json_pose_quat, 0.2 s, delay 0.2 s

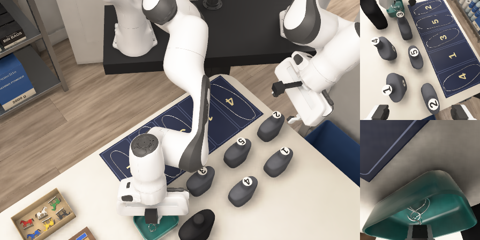R 855 -317 38, 36 2 -93, 10 99 6, 0. L 624 74 229, 9 -51 -86, -97 -23 4, 80. Camera 1222 -284 1110, -55 6 -84, 9 100 1
{"right": {"position": [0.855, -0.317, 0.038], "rotation": [0.180, 0.057, 0.982, 0.022], "gripper": 0.000}, "left": {"position": [0.624, 0.074, 0.229], "rotation": [0.180, 0.760, -0.593, 0.197], "gripper": 0.080}}

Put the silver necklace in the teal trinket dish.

{"right": {"rotation": [0.177, 0.057, 0.982, 0.022], "gripper": 0.020}}
